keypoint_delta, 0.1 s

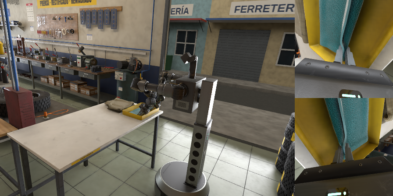R 88 727 1968, -49 81 32, -68 -59 44, 9. L -34 727 1780, -50 81 32, 68 59 -44, 9. Base. Camera 757, 2 29 96, 100 -7 0

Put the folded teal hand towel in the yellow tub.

R500500500510510494489492508 L500500500510510494490492506 B500500500
